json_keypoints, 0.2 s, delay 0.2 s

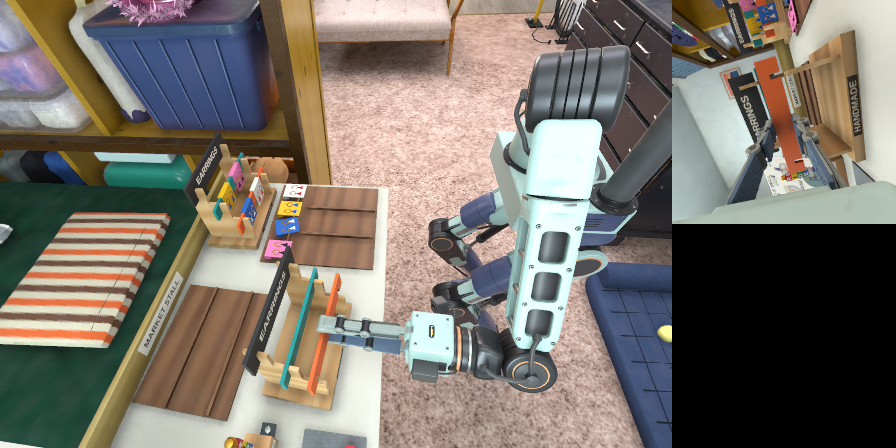R 468 463 117, 99 -11 -10, -10 3 -99, 29. Base. Camera 406 665 642, 12 -62 -77, -99 -10 -7
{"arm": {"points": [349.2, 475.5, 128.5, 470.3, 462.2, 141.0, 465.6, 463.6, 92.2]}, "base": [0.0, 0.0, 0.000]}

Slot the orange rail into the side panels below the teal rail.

{"arm": {"points": [350.2, 476.4, 124.8, 470.7, 463.1, 133.3, 467.2, 464.1, 94.2]}, "base": [0.0, 0.2, 0.000]}
